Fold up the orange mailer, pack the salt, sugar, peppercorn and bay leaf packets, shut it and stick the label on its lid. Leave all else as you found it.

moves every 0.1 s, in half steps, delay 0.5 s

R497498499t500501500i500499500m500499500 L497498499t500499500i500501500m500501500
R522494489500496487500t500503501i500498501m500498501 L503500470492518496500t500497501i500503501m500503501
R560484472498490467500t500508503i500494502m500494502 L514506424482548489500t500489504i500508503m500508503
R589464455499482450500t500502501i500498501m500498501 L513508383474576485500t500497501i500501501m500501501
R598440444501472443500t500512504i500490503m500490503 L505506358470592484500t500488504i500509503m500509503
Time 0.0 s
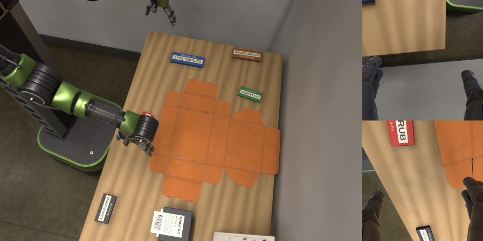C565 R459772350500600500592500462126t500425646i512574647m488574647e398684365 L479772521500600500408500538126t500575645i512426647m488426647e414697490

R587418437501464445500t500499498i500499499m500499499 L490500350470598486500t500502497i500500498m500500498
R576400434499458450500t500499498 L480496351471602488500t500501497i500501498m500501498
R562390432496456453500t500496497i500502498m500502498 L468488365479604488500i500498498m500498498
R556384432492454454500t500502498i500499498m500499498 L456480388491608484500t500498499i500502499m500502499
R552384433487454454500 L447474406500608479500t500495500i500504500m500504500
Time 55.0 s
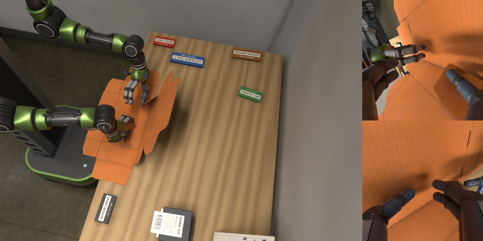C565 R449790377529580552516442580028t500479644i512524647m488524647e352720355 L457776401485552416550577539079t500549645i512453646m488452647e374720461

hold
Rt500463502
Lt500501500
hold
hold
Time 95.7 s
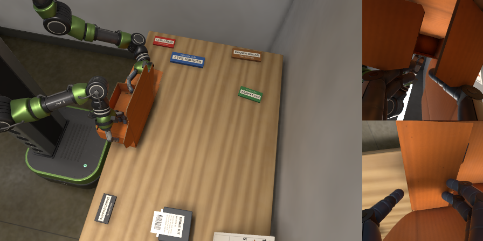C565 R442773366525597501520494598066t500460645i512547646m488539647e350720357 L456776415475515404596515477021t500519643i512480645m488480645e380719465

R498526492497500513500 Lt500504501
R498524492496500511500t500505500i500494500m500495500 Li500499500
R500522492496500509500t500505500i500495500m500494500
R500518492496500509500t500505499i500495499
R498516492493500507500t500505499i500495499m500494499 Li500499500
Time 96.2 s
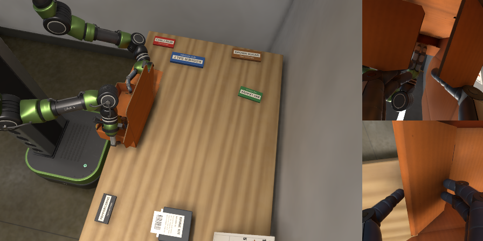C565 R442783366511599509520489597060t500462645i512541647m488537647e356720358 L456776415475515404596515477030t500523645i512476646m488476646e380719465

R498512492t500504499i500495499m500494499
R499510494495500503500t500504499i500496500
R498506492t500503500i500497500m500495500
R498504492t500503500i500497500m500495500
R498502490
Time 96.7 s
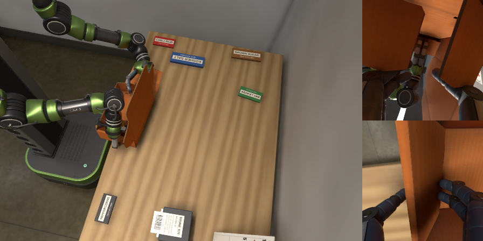C565 R442787364503600507521493598047t500469645i512536646m488532646e361719359 L456776416475515404596515477032t500524645i512475647m488474646e380719465

R498502490t500503500i500497500m500495500
R498500490t500504500i500496500m500494500
R498500490t500505499i500495500m500493499
R498500492t500505499i500494500m500492499
R498500492t500506498i500494499m500491498
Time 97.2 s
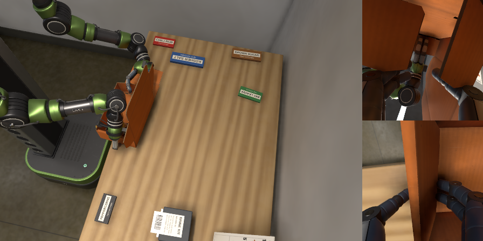C565 R442789363501600504521496598037t500475644i512530646m488528646e362718359 L456776416475515404596515477033t500524645i512474647m488474646e380719465

R500500492t500506499i500494499m500491498
R500500492t500506499i500494499m500491498
R501500496t500506499i500494499m500491498
Rt500506499i500493499m500491498
Rt500506498i500493498m500490497
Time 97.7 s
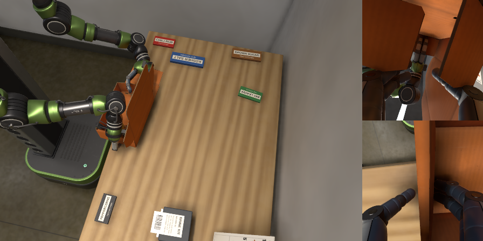C565 R441789361501600504521496598027t500480644i512526646m488524646e362719359 L456776416475515404596515477033t500524645i512474647m488474646e380719465

Rt500506498i500493498m500490497
Rt500506498i500493498m500490497
Rt500507498i500494499m500491498
Rt500507497i500493498m500490497
Rt500508497i500492498m500489497
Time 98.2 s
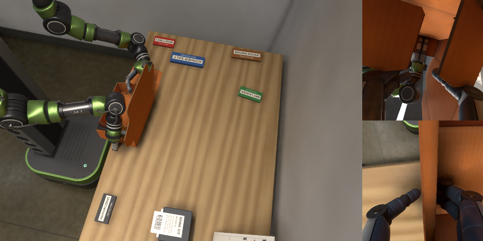C565 R441789360501600504521496598012t500489642i512519645m488517645e361719359 L456776416475515404596515478033t500524645i512474647m488474646e380719465

Rt500510496i500491497m500487496
Ri500491497
Rt500512495i500490497m500486495
R500500500502502500500t500513494i500489496m500485494
R500498500510502498500t500514493i500488496m500484493
R500498500518500496500t500515492i500487495m500483493
R500498498525500493500
R500498498529500492500t500516491i500486494m500482492
R500498498529500494500
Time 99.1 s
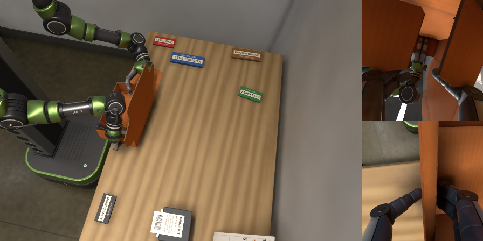C565 R441789360501600504521496598004t500492642i512514645m488513646e361719359 L456776416475515404596515478033t500524645i512474647m488474646e380719465

R500498498527500494500t500517491i500485494m500481491
R500498498525500495500
R500498498523500493500t500518490i500483493m500479490
R500498498522500496500
R500498498519500494500t500519489i500482491m500478489
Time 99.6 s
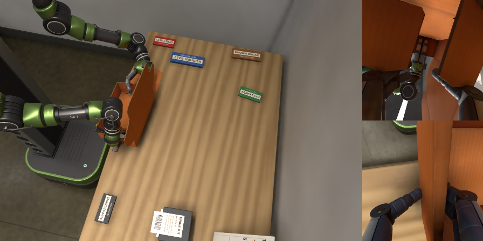C565 R441789360504598517521482596003t500493642i512514645m488512646e359719357 L456776416475515404596515478033t500524645i512474647m488474646e380719465

R500498498514500497500
R500498500506500499500t500519489i500480490m500476488
R500500502490500502500
R501502504476500505500
R501504506467500507500
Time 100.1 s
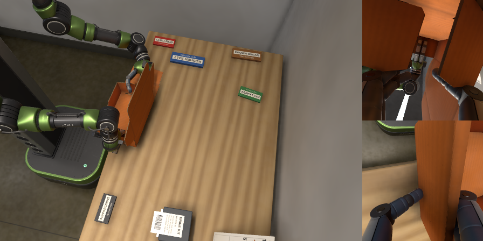C565 R441789360507594534520465592003t500493641i512514646m488512646e355720355 L456776416476515404596515478033t500524645i512474647m488474646e380719465

R501504506463500510500
R501504506459500510500
R501504504461500508500
R500504502471500506500
R500506500
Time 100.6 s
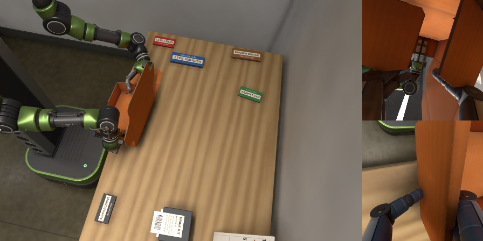C565 R441789360507595529520470593002t500494641i512514646m488512646e355720355 L456776416476515404596515478033t500524645i512474647m488474646e380719465

hold
hold
hold
Rt500522488i500482492
hold
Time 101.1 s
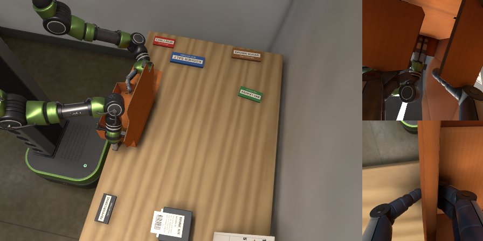C565 R441790360502600505521495598003t500492642i512513645m488511646e360719358 L456776416475515404596515478033t500524645i512474647m488474646e380719465

hold
R500504498 L491506498
R500506498 L489496498
R500510498 L487488499
R500514498 L488478500
R500518498 L490472502t500502500i500499500m500499500
R500520498 L492468502
R500520498 L494470499t500501500
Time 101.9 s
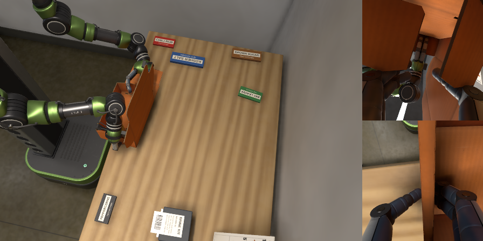C565 R441791360501600504521496598003t500492642i512513645m488511646e361719359 L456775415475515404596515477034t500525645i512474647m488474646e380719465

L496472499
hold
hold
hold
L500498498
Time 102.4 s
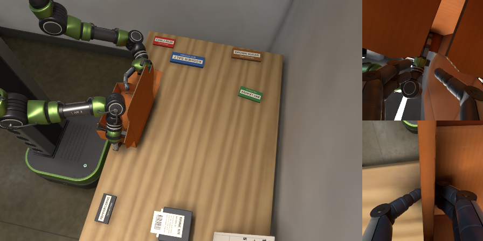C565 R441791360501600504521496598003t500492642i512513644m488511645e361719359 L454771416475514404596518477037t500528646i512473647m488474646e376720464

hold
hold
hold
R500514498 L486482501524518468500
R500508498 L470462502548534437500t500503500i500497500m500497500
R500506498 L456448503565548411500
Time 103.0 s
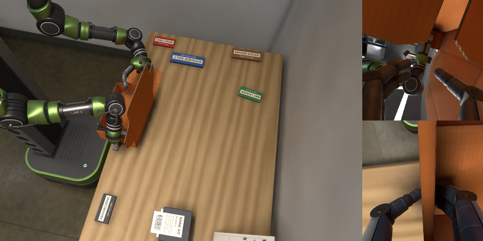C565 R441791360501600504521496598003t500492642i512513644m488511645e361719359 L453768416474513404596519477038t500528646i512473647m488473646e373720464

L447446503570554402500t500504500i500496500m500496500
L447452499569558400500t500503500i500496500m500496500
L451458498567562400500t500504500i500496500m500496500
L454464495565566401500t500504500i500496500m500495500
L458468494563568401500t500504500i500496500
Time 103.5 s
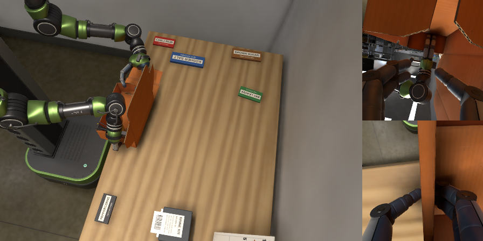C565 R441791360501600504521496598003t500492642i512513644m488511645e361719359 L450765416469533411595504468040t500529646i512472647m488472646e370721464

L462474494562572403500t500505500i500495500m500495500
L464476493560574404500
L467480490558578406500t500505500i500495500m500495500
L469480490556580407500
L473482487555584409500t500503500i500496500m500496500
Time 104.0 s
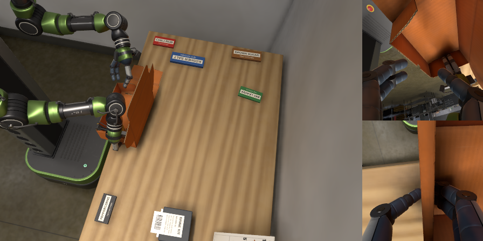C565 R441791360501600504521496598003t500492642i512513645m488511645e361719359 L441758417484587453561471426051t500535646i512467647m488467646e354720463

L474484485555586411500
L477486480553588411500
L477488478554590413500
L479492476554592415500
L479494476554592417500
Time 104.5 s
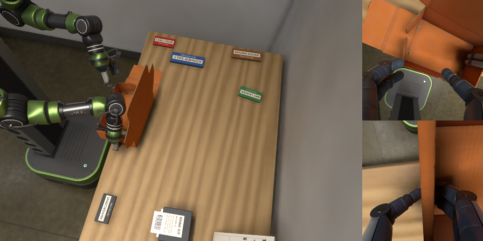C565 R441791360501600504521496598003t500492642i512513645m488511645e361719359 L435754416534593489497490401062t500541646i512461647m488461646e340717473

L479498476555594419500
L480498473557596419500
L480502473557596421500
L482504471559596422500
L484506471560596424500
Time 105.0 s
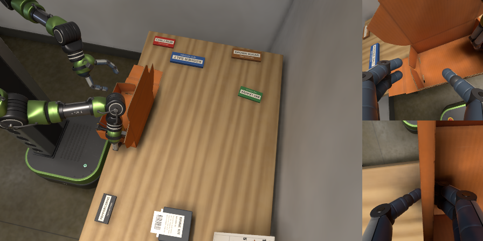C565 R441791360501600504521496598003t500492642i512513645m488511645e361719359 L431750413577562484449544426065t500542646i512459647m488459646e332711489

L486510470562598426500
L489514468565598427500
L493518467567598429500
L498522462567596431500
L500526459567594431500
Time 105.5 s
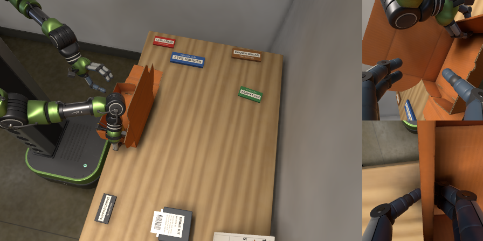C565 R441791360501600504521496598003t500492642i512513645m488511645e361719359 L428750407580529447459591489065t500542646i512459647m488459646e329707497

L500532451563590432500
L498536441556582435500
L492542424537568443500
L485542409517552452500
L477544399498540462500
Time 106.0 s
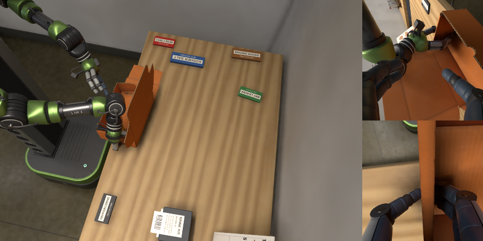C565 R441791360501600504521496598003t500492642i512513645m488511645e361719359 L425753399544529415519589541065t500542646i512459647m488459646e327709490

L474540395489532468500
L479534400489524476500
L489526408490516484500
L497522427
L501524445497504496500
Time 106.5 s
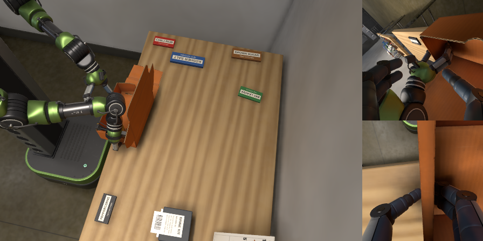C565 R441791360501600504521496598003t500492642i512513645m488511645e361719359 L424761385515543411573556539065t500542646i512459647m488459646e339714485

L502530469
L501534485
L499528496
Lt500504500
Rt500522487m500478490 Lt500507500
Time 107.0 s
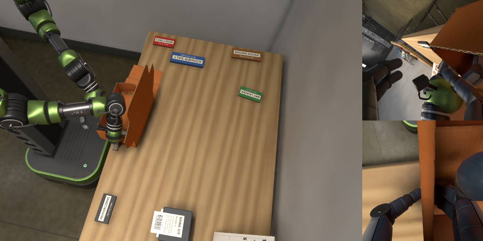C565 R441791360501600504521496598003t500492642i512513645m488511645e361719359 L421767366508536407585547525065t500542646i512459647m488459646e350718481

R500508500 Lt500508501
Lt500510501
Lt500511501
Lt500512501
Lt500513501
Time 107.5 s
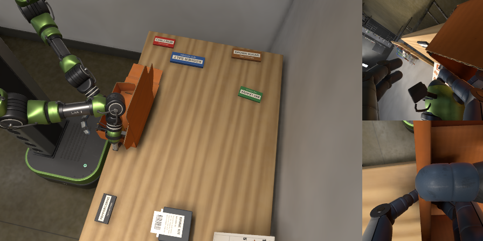C565 R441791360501600504521496598003t500492642i512513645m488511645e361719359 L422769363509534407586545524060t500536645i512459647m488459646e353719478

Lt500513501
L496520501t500514501
Lt500515501
L496524501t500516501
L496532501t500516501
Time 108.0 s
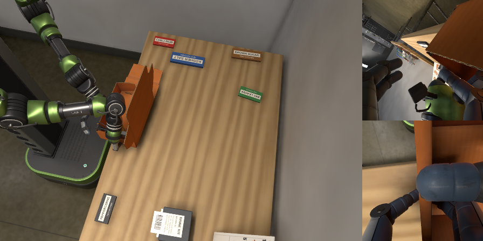C565 R441791360501600504521496598003t500492642i512513645m488511646e361719359 L422769363509535407586544525061t500537645i512459647m488459646e353719478

L498536500t500517500
Lt500518500
Lt500520500
Lt500522500
Lt500523500
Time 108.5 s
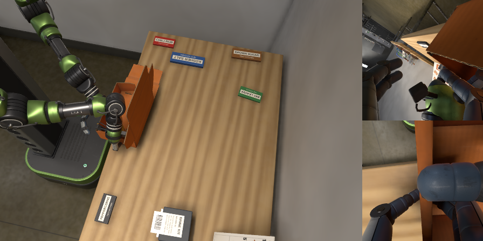C565 R441791360501600504521496598003t500492642i512513645m488512646e362719359 L422769364509534407586544525062t500538645i512459647m488459646e353719478

Lt500524500
Lt500525499
Lt500526499
Lt500527499
Lt500528498
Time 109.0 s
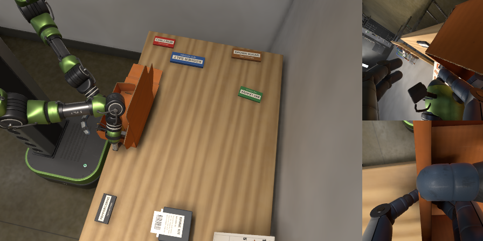C565 R441791360502600504522496598003t500492642i512513645m488512646e362719359 L422770364510534406587543525060t500537645i512459647m488459646e353719478

Lt500529498
Ri500481491m500477488 Lt500530498
Lt500530498
L498532500t500531498
L500520500504496509500t500531497
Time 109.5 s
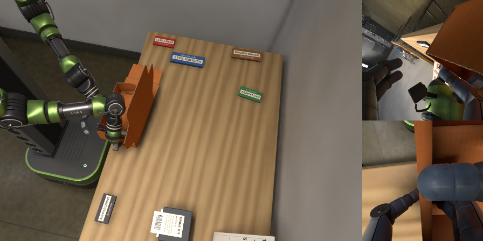C565 R441791360502600504522496598003t500492642i512513645m488512646e362719359 L422770364510534406587543525061t500537645i512459647m488459646e353719478

L504502497504492509500t500532497
L502488508502490510500
L501480524502488510500t500517499i500503500m500503500
R502506500500496500500 L500470557506482517500t500488500i500505500m500505500
R504504499500492500500 L506456587512472528500t500464500i500512499m500512499
R506504499498490500500t500520489i500480491m500476488 L520458598518458545500t500495501i500504500m500504500
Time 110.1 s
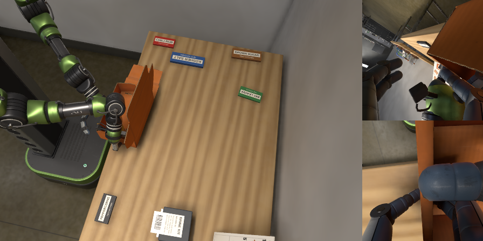C565 R441791360502600504521496598003t500493642i512513645m488512646e362719359 L421769364510534407587543525063t500539646i512459647m488459646e353719479

R506504499498488500500 L538464592521444561500t500499500i500503500m500503500
R506504499 L553474579521434571500t500498500
Rt500517491i500482492m500480490 L563484569520428576500t500490499i500503500m500503500
R495502503500502500500t500508497i500492497m500491497 L572504561518424576500t500489499
R483498506500508500500t500499500i500501500m500501500 L579528555513420573500t500496500i500504500m500504500
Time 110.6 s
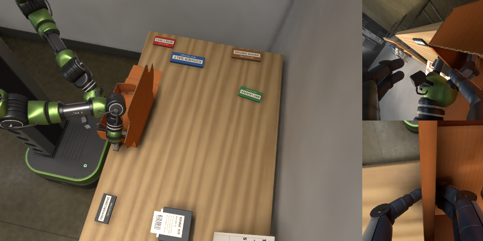C565 R442791360501600504520496598003t500493641i512514645m488512646e361719359 L422765371517539409579549536066t500546646i512464646m488464646e349717484

R479494508500510500500t500498500i500502500m500502500 L586550550510418569500t500488498i500512498m500512498
R485492505m500502500 L589566545509416565500t500495500i500505500m500504500
R491488504 L584584530509432551500t500496500i500504500m500504500
R496486501t500499500i500502500m500502500 L572602512507454535500t500497501i500502501m500502501
R498472500t500498500i500502500 L551606500504474520500i500503501m500503501
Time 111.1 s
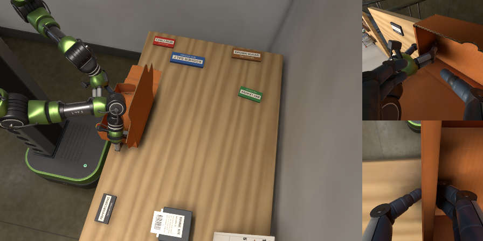C565 R442791360501600503515497599003t500492642i512514645m488512646e362719359 L433761388530561427527568568052t500537645i512468646m488468646e350719477

R498454500 L532598495t500496501i500504501m500504501
R498426500t500494501i500502500m500504499 L514582497t500496500i500503500
R498404500502498500500t500493503i500501501m500504500 L502568500m500501500
R496396491513492495500t500490503i500504501m500506500 L498546500t500492498i500507498m500507498
R493402475529484490500i500503501 Lt500502502i500500499m500501500
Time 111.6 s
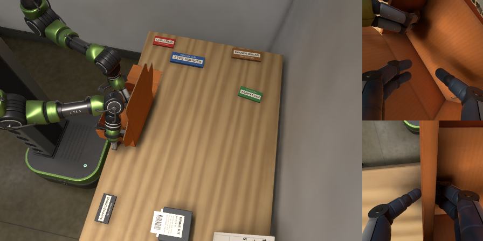C565 R440789361501600503520497598009t500490642i512517646m488515647e360719358 L450776396533578447463562569037t500530645i512475646m488475646e366721461

R491424455547472482500t500491501i500506500m500506500 L498520498t500508504i500499500
R491448438560462475500t500496500i500502500m500502500 Lt500513506m500497501
R498466431566454466500t500493500i500507500m500506500 Lt500516506m500498500
R508474431567450458500t500497500i500503500m500502500 Lt500519507
R521478434563448450500t500493500i500507500m500507500 Lt500521507
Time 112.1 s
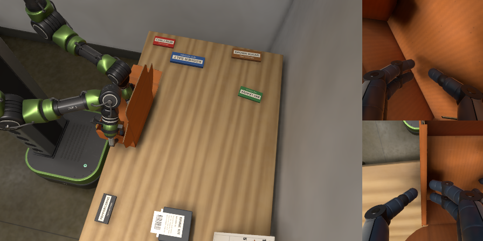C565 R440775361502600505518495598020t500482645i512520646m488520646e358719358 L454791396533580450457560567019t500516642i512480646m488479647e372720458

R534482436560450445500 Lt500523507
R553488442552456444500 Lt500524507
R573494448542464448500 Lt500526507
R584498470531474455500 Lt500528506
R585502497523484463500 Lt500529506
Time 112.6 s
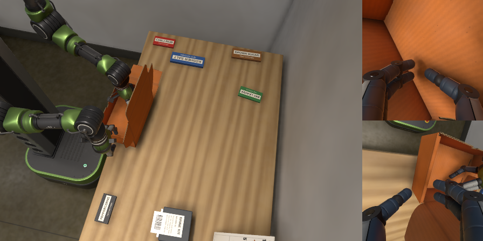C565 R439763351511588545489456589037t500472645i512526647m488526646e347721354 L454792396533580450456560567016t500512641i512479646m488479647e372720458

R564504532515492474500 Lt500530506
R537502560 Lt500531506
R516500558 Lt500532505
R506498540 Lt500533505
R503500516500500500500 Lt500533505
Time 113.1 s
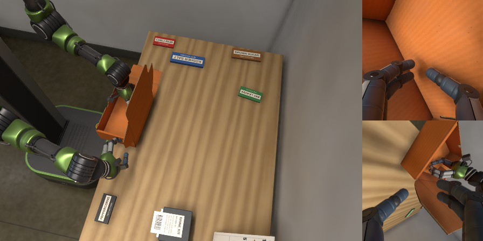C565 R450760341519560577446441560046t500468645i512531647m488531646e354720348 L454791396533580450457560567018t500514643i512479646m488479647e372720458

Lt500533505
Lt500534504
hold
L496526501t500535504
hold
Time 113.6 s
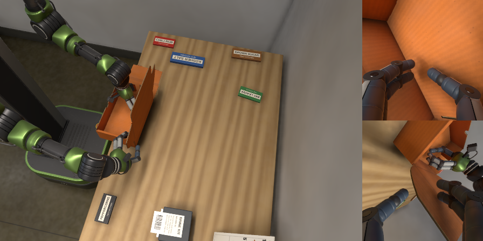C565 R458760349522553582437443554047t500468645i512531647m488532646e357719348 L455790395533580450457560567020t500517644i512479646m488479647e373720457

R504502501
Lt500535504
hold
Lt500536504
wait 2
R472500502502508508500 Lt500537503
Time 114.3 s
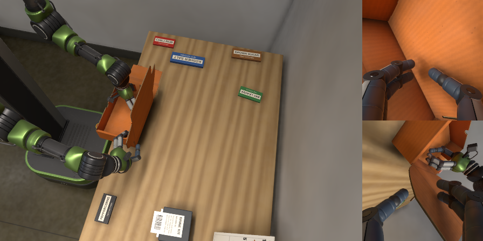C565 R458760349522553582437443554047t500468645i512531647m488532646e357719348 L455790395533580449457561567022t500518644i512479646m488479647e373720457

R442498506503516514500
R421496521506520517500
R422494537506516517500
R436494558505512515500
R459496576505510515500t500502500
R487496586506512519500t500504500
R514496589509514525500t500505500
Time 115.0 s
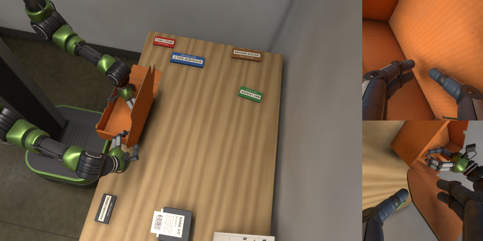C565 R455760349523553581441441555047t500468645i512531647m488532646e353720350 L455790395533580449457561567023t500519644i512479646m488479647e373720457

R541496579510516527500t500506500 Lt500535504
R557498568512514526500t500505500i500498500
R569504555513510522500t500511499i500495499m500490499
R572506540512506518500t500513498i500494499m500486499
R568504525510502510500t500513498i500495499
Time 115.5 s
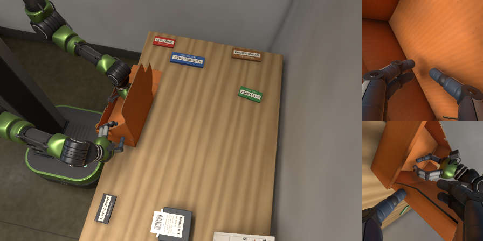C565 R443759360526553580454434559050t500464646i512531647m488532646e340721355 L455790395533580449457561567023t500520644i512479646m488479647e373720457

R560502512t500512498i500496499m500487498
R546502505t500511499m500485499
Rt500511499i500497499m500483498 Lt500535504
hold
Rt500512498i500497499m500481498
